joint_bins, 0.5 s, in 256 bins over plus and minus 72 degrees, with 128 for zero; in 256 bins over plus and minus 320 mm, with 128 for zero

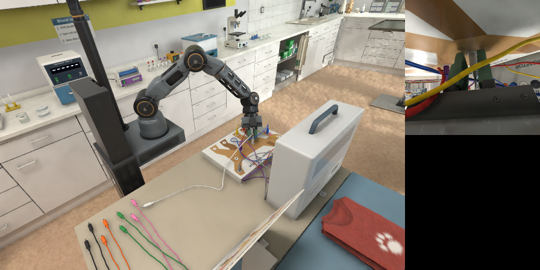R joints 36 47 91 -42 52 124, 403 -378 59, -33 -41 -85, 77 -64 1, 17. Torso joints 575. Base. Camera -299 -886 699, 49 65 -58, 75 -65 -8

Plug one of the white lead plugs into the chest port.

128 127 128 128 128 127 1 128 128 128 128
